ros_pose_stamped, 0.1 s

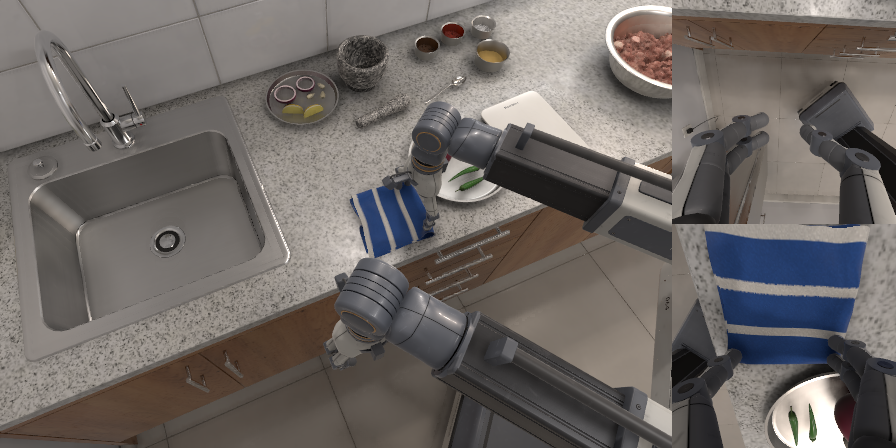R 613 -246 37, 0 0 -100, 69 -72 0, 96, tips 0 -56 146, 12 56 147, -12 57 147. L 606 103 143, 0 1 -100, -71 -71 0, 33, tips 0 26 145, 12 -24 146, -12 -24 146. Camera 578 261 858, 19 -43 -88, -93 -37 -1
right_pose: {position: {x: 0.6125, y: -0.2458, z: 0.0370}, orientation: {x: 0.928, y: 0.374, z: 0.000, w: 0.002}}
right_gripper: {position: 0.0957}
right_thumb: {thumb_x: 0.0000, thumb_y: -0.0564, thumb_z: 0.1459}
right_index: {index_x: 0.0115, index_y: 0.0561, index_z: 0.1468}
right_middle: {middle_x: -0.0115, middle_y: 0.0567, middle_z: 0.1471}
left_pose: {position: {x: 0.6063, y: 0.1033, z: 0.1428}, orientation: {x: -0.923, y: 0.384, z: 0.002, w: 0.003}}
left_gripper: {position: 0.0334}
left_thumb: {thumb_x: 0.0000, thumb_y: 0.0263, thumb_z: 0.1452}
left_index: {index_x: 0.0115, index_y: -0.0245, index_z: 0.1464}
left_middle: {middle_x: -0.0115, middle_y: -0.0240, middle_z: 0.1462}

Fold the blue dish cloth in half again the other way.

right_pose: {position: {x: 0.6111, y: -0.2474, z: 0.0286}, orientation: {x: 0.928, y: 0.374, z: 0.000, w: 0.003}}
right_gripper: {position: 0.0988}
right_thumb: {thumb_x: 0.0000, thumb_y: -0.0585, thumb_z: 0.1453}
right_index: {index_x: 0.0115, index_y: 0.0574, index_z: 0.1461}
right_middle: {middle_x: -0.0115, middle_y: 0.0575, middle_z: 0.1464}
left_pose: {position: {x: 0.6064, y: 0.1033, z: 0.1427}, orientation: {x: -0.923, y: 0.384, z: 0.002, w: 0.003}}
left_gripper: {position: 0.0332}
left_thumb: {thumb_x: 0.0000, thumb_y: 0.0260, thumb_z: 0.1451}
left_index: {index_x: 0.0115, index_y: -0.0248, index_z: 0.1471}
left_middle: {middle_x: -0.0115, middle_y: -0.0241, middle_z: 0.1461}
